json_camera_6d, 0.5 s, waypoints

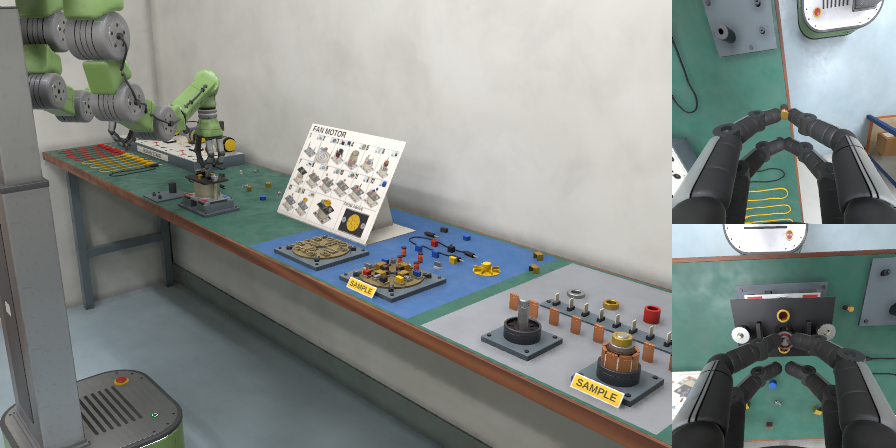R -400 -189 2255, 0 95 31, -62 -24 75, 8, tips 18 -9 143, 18 15 144, -18 8 144, -18 -10 144. L -733 -285 2457, 2 95 30, -86 17 -47, 4, tips 19 10 146, 18 -10 146, -18 -4 145, -18 6 145. Base. Camera 641, -2 -95 -30
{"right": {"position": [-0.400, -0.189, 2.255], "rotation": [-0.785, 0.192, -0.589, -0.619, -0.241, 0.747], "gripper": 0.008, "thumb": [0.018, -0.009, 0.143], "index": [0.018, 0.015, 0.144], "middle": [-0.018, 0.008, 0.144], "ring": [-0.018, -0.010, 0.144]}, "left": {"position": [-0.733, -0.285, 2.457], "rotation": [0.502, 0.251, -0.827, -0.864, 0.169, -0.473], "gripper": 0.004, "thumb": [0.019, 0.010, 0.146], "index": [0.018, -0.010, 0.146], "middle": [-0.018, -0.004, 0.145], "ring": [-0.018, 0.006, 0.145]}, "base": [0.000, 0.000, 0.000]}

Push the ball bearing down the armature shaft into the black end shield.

{"right": {"position": [-0.399, -0.185, 2.257], "rotation": [-0.786, 0.194, -0.588, -0.619, -0.228, 0.752], "gripper": 0.000, "thumb": [0.018, -0.008, 0.144], "index": [0.018, 0.009, 0.144], "middle": [-0.018, 0.005, 0.144], "ring": [-0.018, -0.009, 0.143]}, "left": {"position": [-0.731, -0.284, 2.459], "rotation": [0.502, 0.250, -0.828, -0.865, 0.166, -0.474], "gripper": 0.000, "thumb": [0.019, -0.003, 0.140], "index": [0.018, 0.010, 0.136], "middle": [-0.018, 0.013, 0.137], "ring": [-0.018, -0.011, 0.137]}, "base": [0.000, 0.000, 0.000]}
